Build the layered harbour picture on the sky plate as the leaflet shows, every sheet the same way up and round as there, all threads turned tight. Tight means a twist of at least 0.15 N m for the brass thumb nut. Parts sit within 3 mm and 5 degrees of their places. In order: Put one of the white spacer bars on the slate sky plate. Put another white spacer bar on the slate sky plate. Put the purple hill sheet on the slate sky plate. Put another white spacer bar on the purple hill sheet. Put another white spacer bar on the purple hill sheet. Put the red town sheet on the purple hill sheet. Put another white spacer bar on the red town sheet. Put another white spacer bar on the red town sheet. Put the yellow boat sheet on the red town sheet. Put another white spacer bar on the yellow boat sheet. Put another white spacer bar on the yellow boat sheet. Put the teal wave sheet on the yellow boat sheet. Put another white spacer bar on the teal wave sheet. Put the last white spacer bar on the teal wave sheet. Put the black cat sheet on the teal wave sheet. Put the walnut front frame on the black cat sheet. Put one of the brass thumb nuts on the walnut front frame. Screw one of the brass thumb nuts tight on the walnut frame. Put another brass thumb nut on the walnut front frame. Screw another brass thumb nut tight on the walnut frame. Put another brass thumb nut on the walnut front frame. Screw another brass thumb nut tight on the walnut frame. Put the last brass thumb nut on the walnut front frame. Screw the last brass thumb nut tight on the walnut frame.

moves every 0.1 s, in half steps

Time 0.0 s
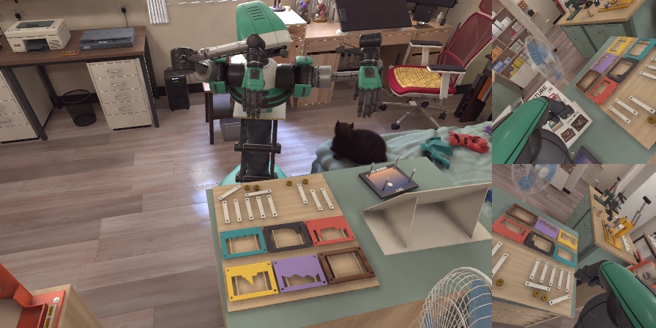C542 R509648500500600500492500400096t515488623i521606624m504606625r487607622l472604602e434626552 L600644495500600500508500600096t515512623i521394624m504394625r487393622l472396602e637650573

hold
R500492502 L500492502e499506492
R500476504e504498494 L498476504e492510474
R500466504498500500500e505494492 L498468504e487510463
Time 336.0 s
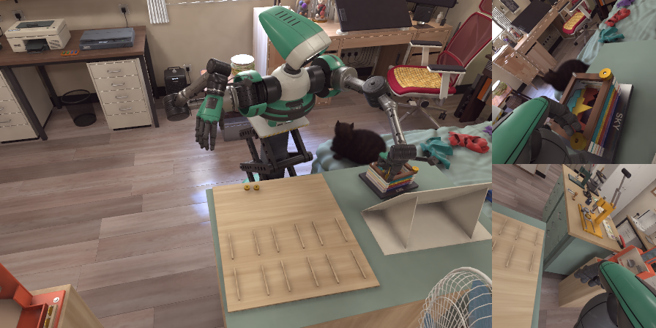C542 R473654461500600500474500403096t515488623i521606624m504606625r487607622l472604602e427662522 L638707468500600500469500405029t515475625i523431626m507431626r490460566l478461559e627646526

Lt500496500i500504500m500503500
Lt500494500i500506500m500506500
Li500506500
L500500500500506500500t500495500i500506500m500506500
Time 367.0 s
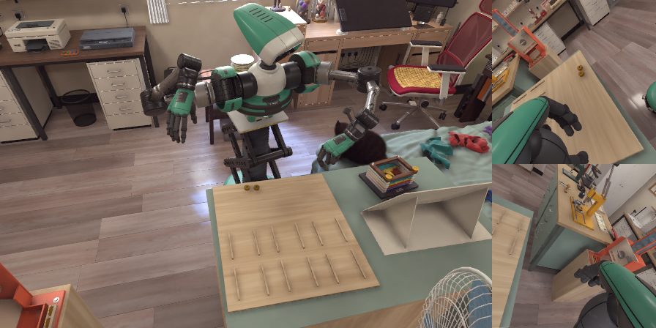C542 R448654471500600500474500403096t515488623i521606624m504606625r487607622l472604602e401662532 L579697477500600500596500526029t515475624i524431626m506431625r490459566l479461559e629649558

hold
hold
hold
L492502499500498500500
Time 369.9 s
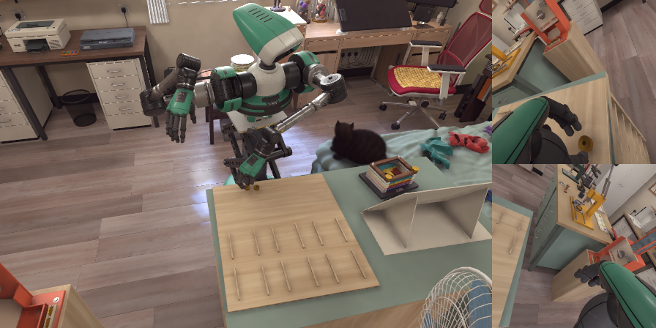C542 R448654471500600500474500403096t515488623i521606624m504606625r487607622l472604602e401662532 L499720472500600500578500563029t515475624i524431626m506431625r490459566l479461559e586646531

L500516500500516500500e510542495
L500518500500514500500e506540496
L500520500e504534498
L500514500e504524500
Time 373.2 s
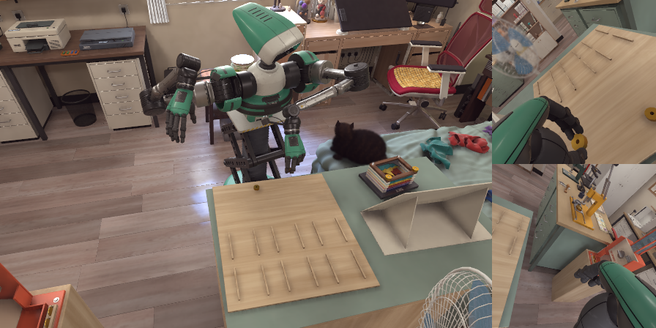C542 R448654471500600500474500403096t515488623i521606624m504606625r487607622l472604602e401661532 L543703477499600499481501598017t516471625i524438626m507439625r490457556l478459551e611639544

L621472515502404500500t501491497m499503498e520476525
L623476515502404500500e515484519
L623480515502406498500e507476518
L621486515502406498500t501489497e505480514
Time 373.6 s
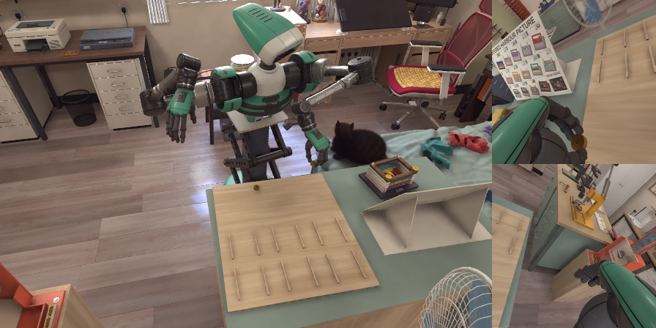C542 R448654471500600500474500403096t515488623i521606624m504606625r487607622l472604602e401662532 L568699481499600499424500565017t516471624i524438626m506439625r490457556l478459551e615635549

L621490515502406498500m500504499e509492511
L621494515502404500500e511504507
L624504517502404500500e506500506
L623504515502406500500e498488504
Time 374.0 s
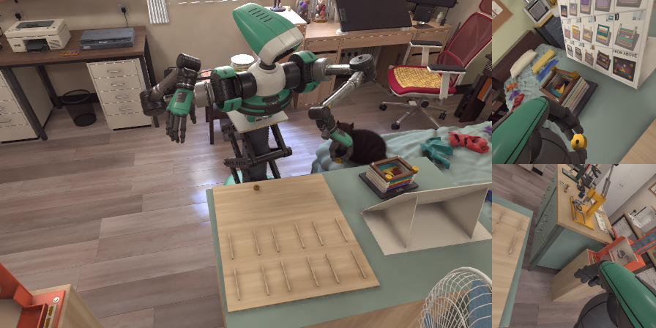C542 R448654471500600500474500403096t515488623i521606624m504606625r487607622l472604602e401662532 L594698484500600499400500502017t516471624i524438626m506439625r490457556l478459551e618634552

L621500515502406500500e498486506
L621502515502406500500e496494500
L619500515502406500500e500510494
L611500512500414500500e501518492
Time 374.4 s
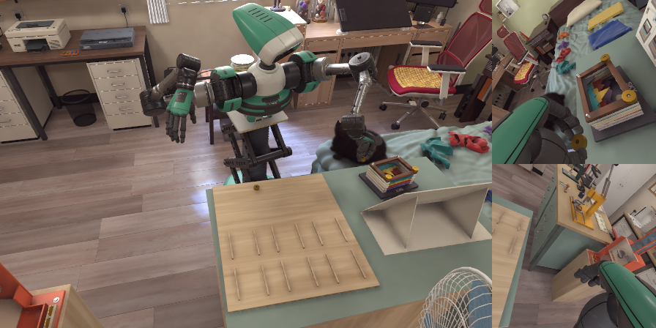C542 R448654471500600500474500403096t515488623i521606624m504606625r487607622l472604602e401662532 L619699487500600500421500439017t516471624i524438626m506439625r490457556l478459551e618633552

L593504511500428500500e503526488
L561512508500454498500
L528518504500476498500
L508516501
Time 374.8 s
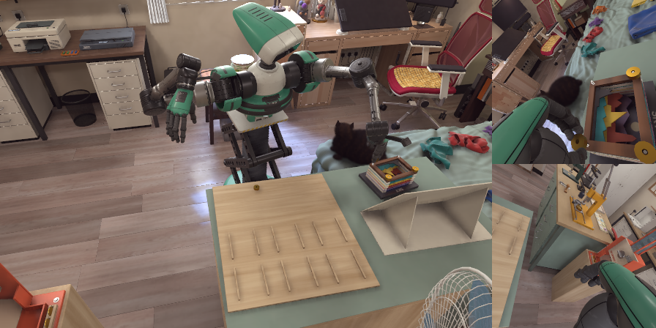C542 R448654471500600500474500403096t515488623i521606624m504606625r487607622l472604602e401661532 L630702489500600500443500418017t516471624i524438626m506439625r490457556l478459551e618638550

hold
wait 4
L498498500
hold
hold
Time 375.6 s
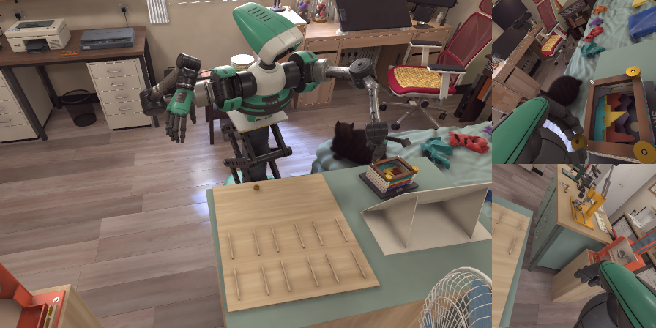C542 R448654471500600500474500403096t515488623i521606624m504606625r487607622l472604602e401661532 L630702488500600500442500418017t516471624i524438626m506439625r490457556l478459551e619638550

hold
L500502500502500502500
L500506502504500502500
L500510502i498508497
L500512502
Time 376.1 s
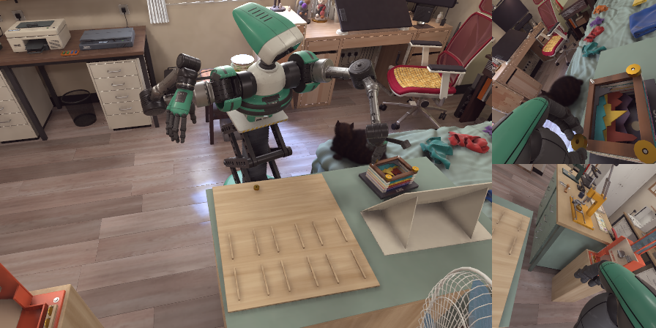C542 R448654471500600500474500403096t515488623i521606624m504606625r487607622l472604602e401661532 L630703489499600502442501418017t516471624i524438626m506439625r490457556l478459551e618639549

L500512500
L500510500
hold
hold
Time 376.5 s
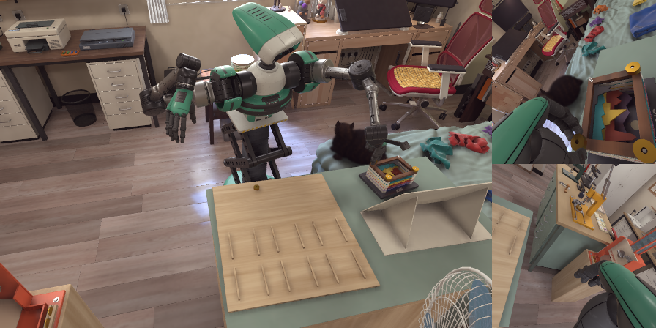C542 R447654471500600500474500403096t515488623i521606624m504606625r487607622l472604602e401661532 L630704489500600501442501418017t516471624i523438625m506439625r490457556l478459551e618640549

hold
L500500500
L500496502i499507498m500502499
L500492502
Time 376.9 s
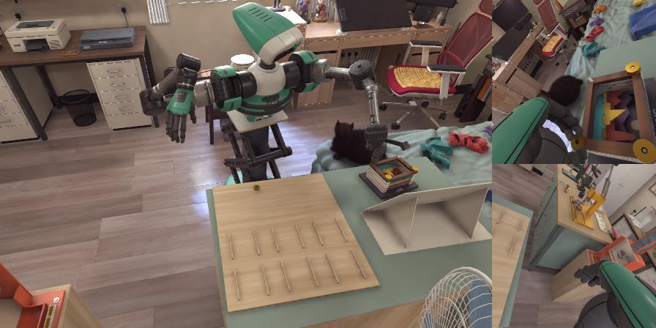C542 R448654471500600500474500403096t515488623i521606624m504606625r487607622l472604602e401661532 L630704489500600502442501418017t515471624i523438625m506439625r490457556l478459551e618640549

L500488500
L500490500
hold
hold
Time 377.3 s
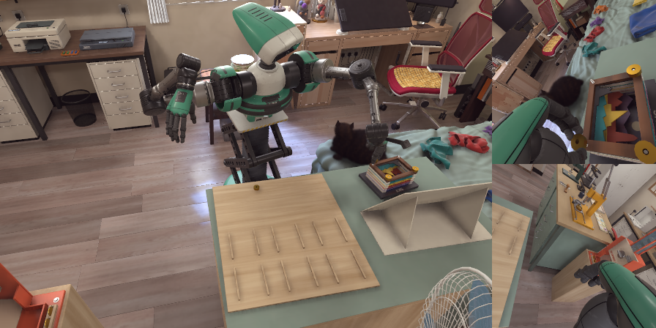C542 R448654471500600500474500403096t515488623i521606624m504606625r487607622l472604602e401661532 L630703489500600502442501418017t515471624i523438625m506439625r490457556l478459551e618639550

hold
L500504502
L500508502498500498500
L500512502
L500512500
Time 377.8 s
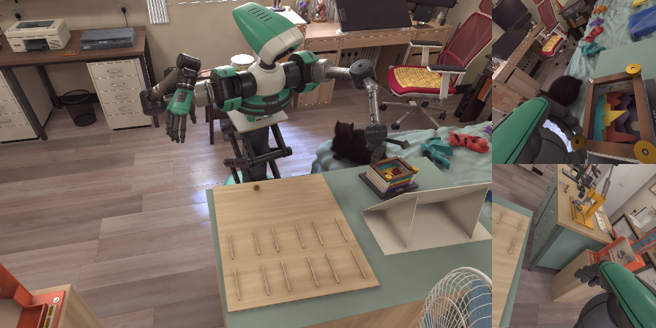C542 R448654471500600500474500403096t515488623i521606624m504606625r487607622l472604602e401661532 L630704489500600501442501418017t515471624i523438625m506439625r490457556l478459551e619640550

hold
hold
hold
Lt500489497
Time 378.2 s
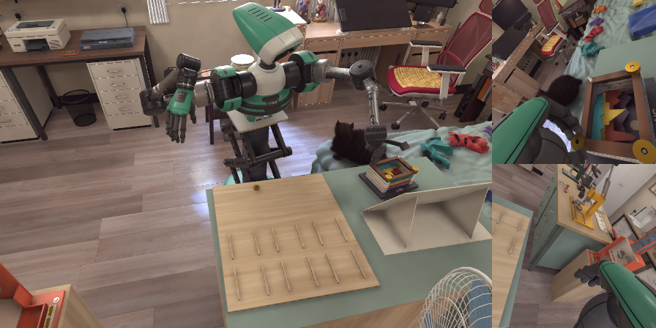C542 R448654471500600500474500403096t515488623i521606624m504606625r487607622l472604602e401661532 L630705489500600501442501418017t515471624i523438626m506439625r490457556l478459551e619640550

hold
hold
L500502500498500500500t501488497i499508498m500504499
L500506500498502500500t502488497
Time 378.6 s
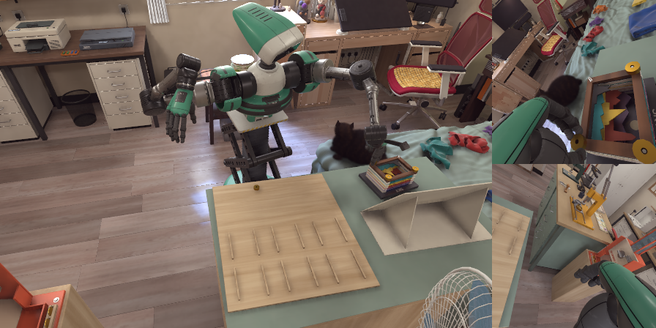C542 R448654471500600500474500403096t515488623i521606624m504606625r487607622l472604602e401661532 L630705489500600500442500418017t514470624i523438626m506438625r490457556l478459551e619640550

L500506502500526500500
Re502500500 L502502502500560500500i499509497m500505498e520476531
L502502500500590500500
L504502500500608500500e541466567
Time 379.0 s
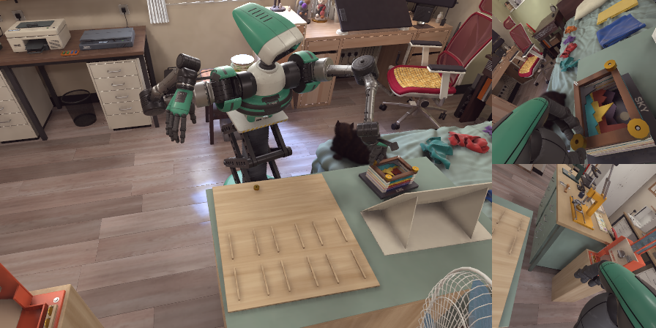C542 R447654471500600500474500403096t515488623i521606624m504606625r487607622l472604602e401661532 L630706489500600500416500446017t514470624i524439626m506439625r490457556l478459551e623636556

L502502500502614500500
L502504500502610500500e554502582
L502502500500604500500
L502502500500600500500
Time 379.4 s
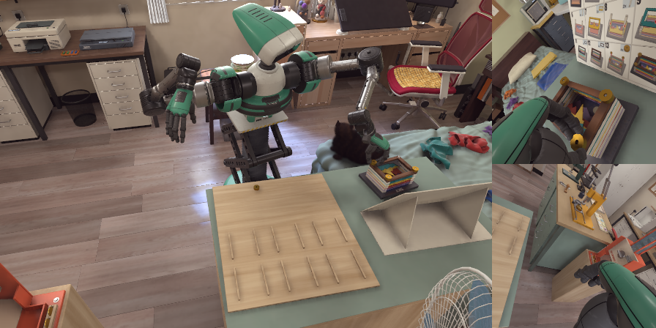C542 R447654471500600500474500403096t515488623i521606624m504606625r487607622l472604602e401662532 L630706489500600500401500513017t515471624i524439625m506439625r490457556l478459551e633635572

L502504500500596500500
L502504500500594500500
L502504500500594502500
L502504500500592502500
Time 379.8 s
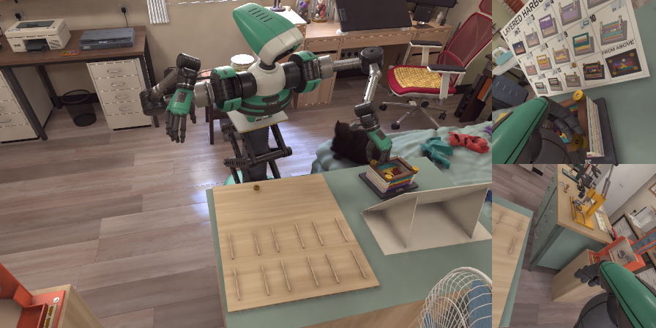C542 R448654471500600500474500403096t515488623i521606624m504606625r487607622l472604602e401662532 L630706489500600500439500579016t515471624i524439625m506439625r490457556l478459551e640641589

L502504500500590500500
L502504500500588500500
L502504500500586502500
L502502500500586502500
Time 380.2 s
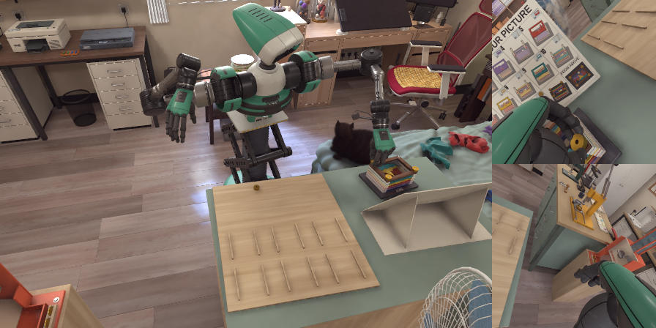C542 R448654471500600500474500403096t515488623i521606624m504606625r487607622l472604602e401662532 L630706489501600500499500600016t515471624i524439625m506439625r490457556l478459551e643646596

L500502498500588502500e503538484
L500502498502590502500
L500502500502594504500
L500502500502604502500t501487496m500502499
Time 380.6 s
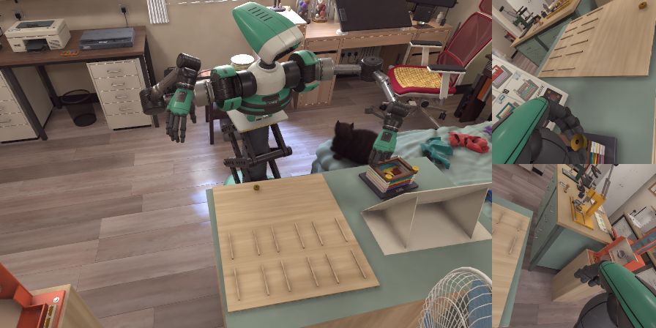C542 R448654471500600500474500403096t515488623i521606624m504606625r487607622l472604602e401661532 L630706489501600500559499581016t516471624i524439625m506439625r490457556l478459551e643652589

L500502500502614502500
L500502498502620502500e462512384
L500502498502620502500
L498502498502620502500
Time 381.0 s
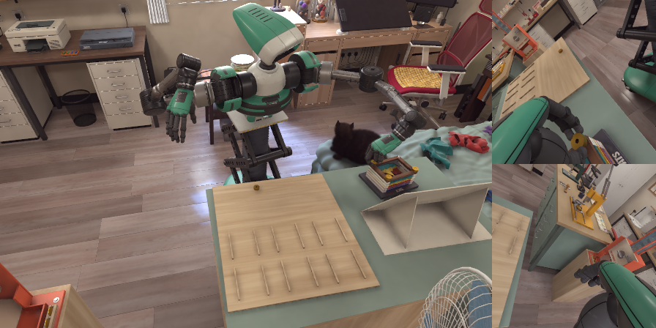C542 R448654471500600500474500403096t515488623i521606624m504606625r487607622l472604602e401662532 L630706489501600499599499510016t517469624i525438626m506439625r490457556l478459551e636655568

L498502500504620502500e415500378
L498500500504602500500
L496500500504574500500e435486433
L496502500504556500500t499489497i497510497m500504499e444474452
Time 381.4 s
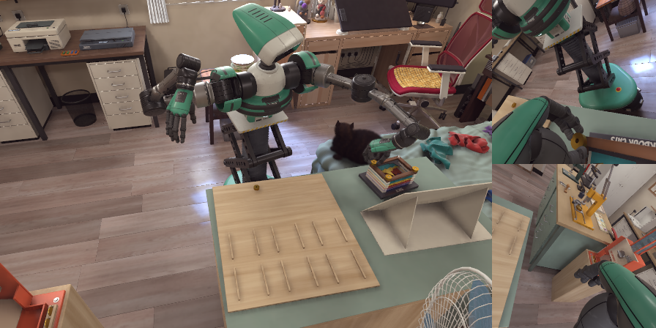C542 R448654471500600500474500403096t515488623i521606624m504606625r487607622l472604602e401662532 L630706489500600499582500443016t517469624i525438626m506439625r490457556l478459551e622655549

L498500500502550500500e445464458
L498500500502538498500
L500498498e475488484
L500500498500506500500
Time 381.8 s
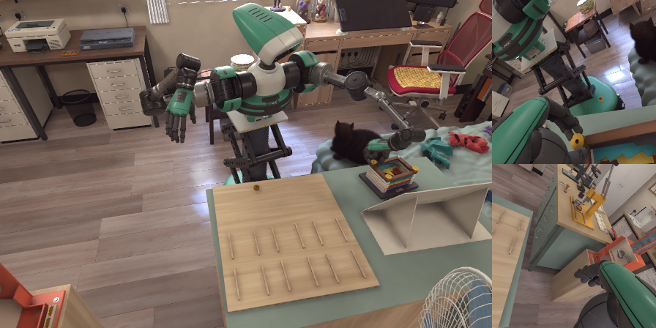C542 R447654471500600500474500403096t515488623i521606624m504606625r487607622l472604602e401662532 L630706489500600500564500423016t516470624i523438626m506439625r490457556l478459551e614649543

hold
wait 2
Lt499494499i499505499m500502500
L498500500500494500500t499500500i500501500m500501500
L500500498500466500500t500501500i500499500m500499500
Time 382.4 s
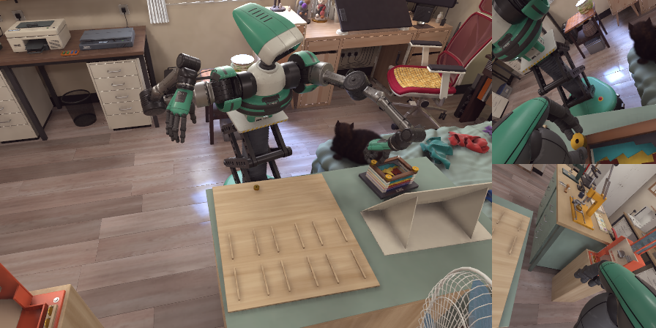C542 R448654471500600500474500403096t515488623i521606624m504606625r487607622l472604602e401661532 L630706489500600499564499423018t516470624i523437626m506439626r490457556l478459551e614649543

L502500498500432502500t500501500i500498500m500498500e547510537
L502500500500404502500t500502500m500497500e579510570
L504498504500388500500t500503500i500498500m500497500
L502496504498382500500t500505500i500495499m500495500r500501502l500500502e593498620
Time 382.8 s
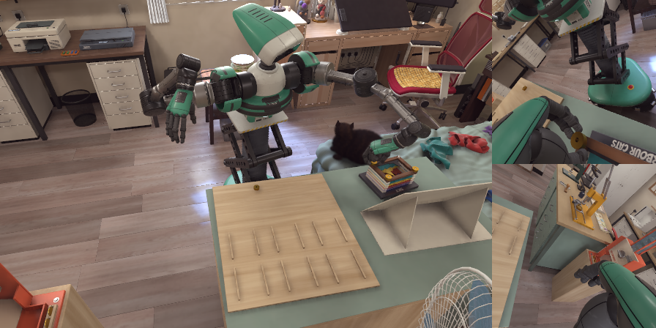C542 R448654471500600500474500403096t515488623i521606624m504606625r487607622l472604602e401662532 L630707489501600501597499475023t516473624i524434626m506435626r490457556l478459551e627649556

L500494502498380502500t500503500r500502506l500501503
L498496502498378502500t499501500l501502506e559486628
L498496502498380500500i500499500r500501503
Re502498502 L498498504496388500500i500501500r500500502l500500503e526476604
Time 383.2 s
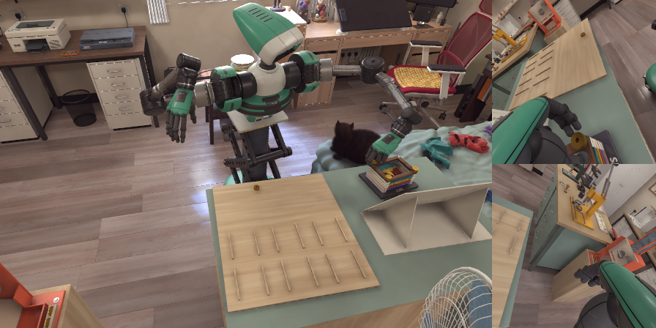C542 R448654471500600500474500403096t515488623i521606624m504606625r487607622l472604602e401661532 L630706489501600501582498557030t515476624i523430625m506431626r490459562l479460556e640647581

L498500502496396502500r500500502l500500502
L498498500496406502500
L498498500498416500500r500500502e495460538
L500500502498422500500r500500502l501500501e492460523
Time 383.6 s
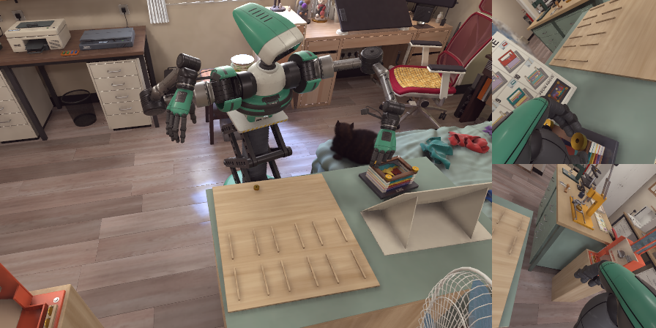C542 R448654471500600500474500403096t515488623i521606624m504606625r487607622l472604602e401662532 L630706489500600500528500596029t515475624i523431625m506431626r490459564l478461558e641641594

L500500502500424500500e497484514
L498498500500424500500e502504502
L500500500500420498500r500500501e503516486
L500500498500412498500e502520470
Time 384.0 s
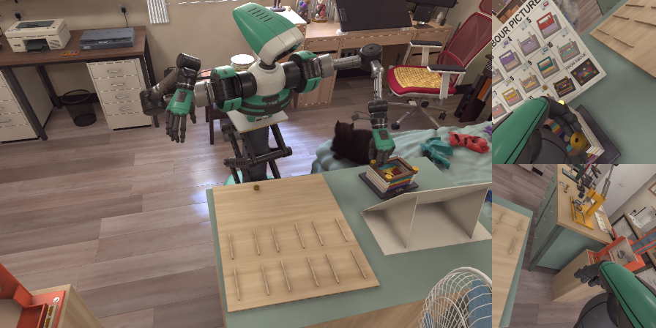C542 R448654471500600500474500403096t515488623i521606624m504606625r487607622l472604602e401661532 L630706489499600500473500596029t515475624i523431625m506431626r490460566l479460559e641640594

L500502498500398500500
L500500498500386500500
L498498498500380498500e465470402
L498498498500378498500
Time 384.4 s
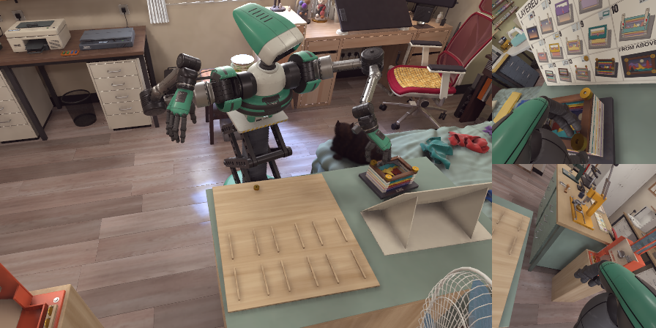C542 R448654471500600500474500403096t515488623i521606624m504606625r487607622l472604602e401662532 L630706489499600499413499550029t515475624i523431625m506431626r490460566l479460559e638639581

L498498498502380498500
L498500500502380500500e442496396
L498502500502380500500
L498500500502382500500e444516418
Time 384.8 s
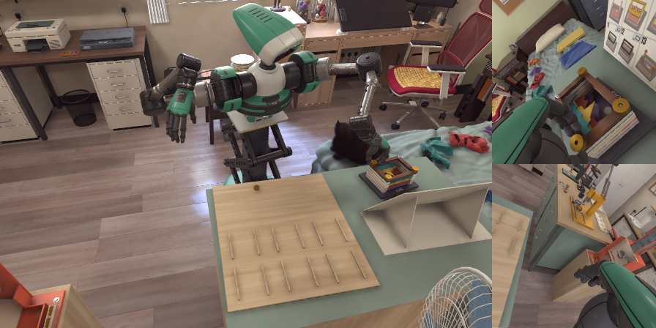C542 R448654471500600500474500403096t515488623i521606624m504606625r487607622l472604602e401662532 L630706489500600499403500477029t515475624i523431625m506431626r490460566l479460559e628638561

L496502500502390502500
L496500500502414502500
L498502502502454502500
hold
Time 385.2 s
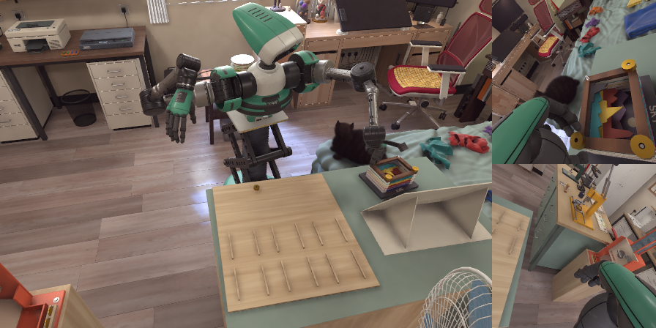C542 R448654471500600500474500403096t515488623i521606624m504606625r487607622l472604602e401661532 L630706489500600500441500419029t515475624i523431625m506431626r490460566l479460559e620643550

hold
hold
Lt500496500i500504500m501506499
hold
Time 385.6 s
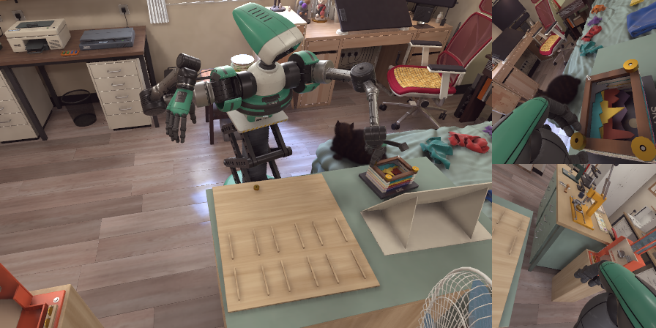C542 R448654471500600500474500403096t515488623i521606624m504606625r487607622l472604602e401661532 L630706489500600500441500419027t515475624i523432625m506433626r490460566l479460559e620643550

Lt500496500i500505500m500505500
L500500500500506500500t500496500i500505500m500499500
L500500500500536500500t500496500i500505500m500499500
L500500500500570500500t500501500i500501500m500501500e525470536
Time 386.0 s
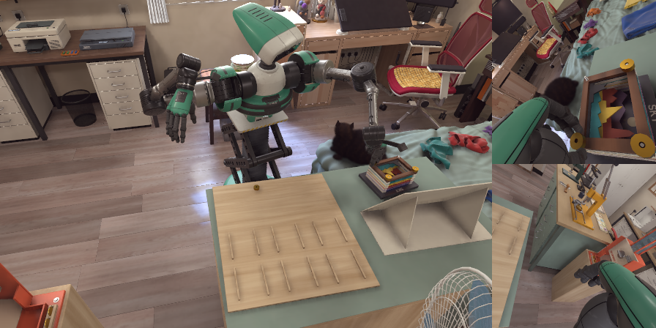C542 R448654471500600500474500403096t515488623i521606624m504606625r487607622l472604602e401661532 L630706489500600500438500421020t515471624i524436626m506435625r490460566l479460559e621642551

L500500502500596500500t500497499i499503499m500505499r500500499
L500500504500610500500t500492497i499504498m500507497r500500497l500500498
L500498502500612500500t501488496i499506498m500507497e548478581
L500498502500608500500r500500497l501500497
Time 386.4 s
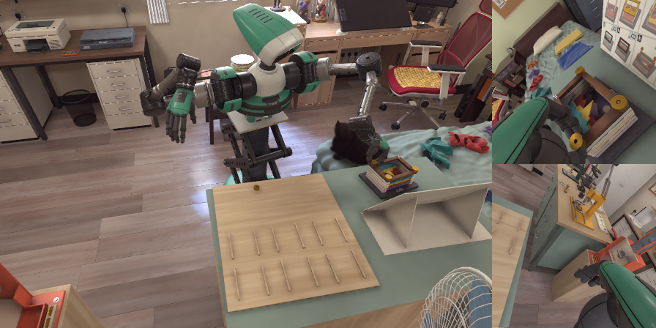C542 R448654471500600500474500403096t515488623i521606624m504606625r487607622l472604602e401662532 L630707489500600500402500481017t516470624i523438625m507437625r490460564l479460558e630637565

L500498502500602500500m499505499r500500497
L500498502500598500500t499489497l501499498e540510585
L502498502500596500500r500500497l500500498
L502500502500594500500m500506498l500500498e530520582
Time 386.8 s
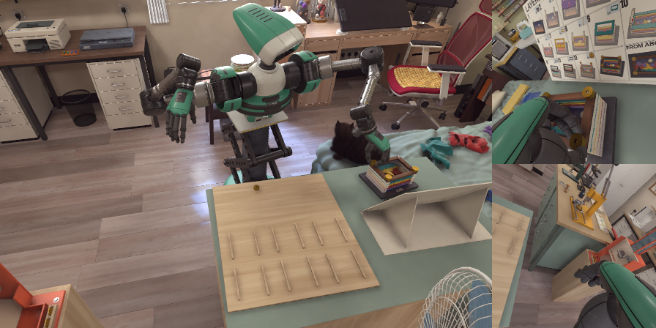C542 R448654471500600500474500403096t515488623i521606624m504606625r487607622l472604602e401662532 L629707489500600501419500559016t517469624i523438625m506437625r490460561l479460555e638638582

L502500502498594500500r500499497l500500498e527538574
L502500502500592502500
L504500502500590502500t498490497r500499498l500499498
L504500502500588502500
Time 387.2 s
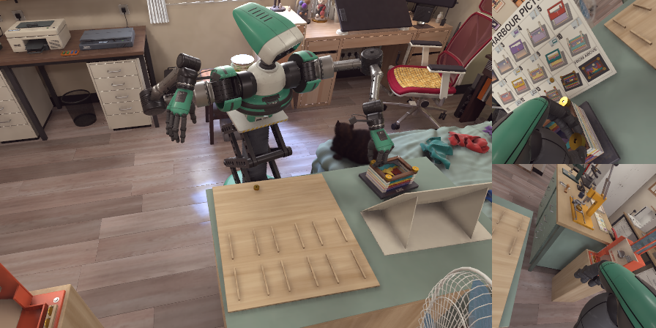C542 R448654471500600500474500403096t515488623i521606624m504606625r487607622l472604602e401661532 L629707489501600501473500596016t516469624i523438625m506437625r490459558l479460553e642645594

L504500502500586502500r500499498
L504498500500584502500
L502498500500586502500t498490497r500499499l500499499e503534480
L502498500500594502500
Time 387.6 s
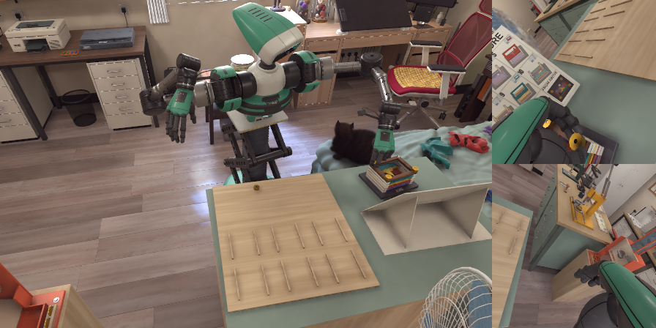C542 R448654471500600500474500403096t515488623i521606624m504606625r487607622l472604602e401661532 L630706489502600500534499594016t516469624i523438625m506437625r490458556l478459551e643650594

L504500500500600504500
L504498498502610502500
L502498498502616502500
L502498496502620502500e453508379
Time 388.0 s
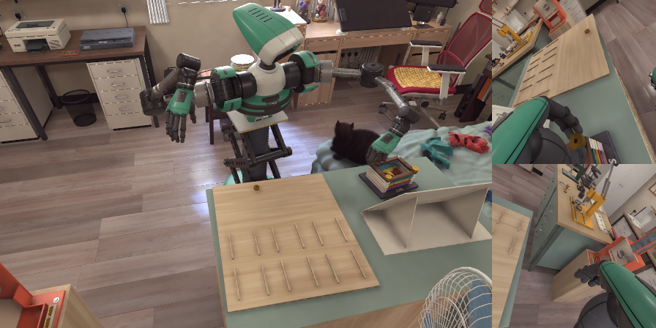C542 R448654471500600500474500403096t515488623i521606624m504606625r487607622l472604602e401662532 L630707489502600500590499544017t516469624i523438625m506437625r490458556l478458551e640655578

L502498496502622502500
L500498496502622500500
L498498496504614500500t496491497m500507497r500499499
L498498496504588500500e424492413
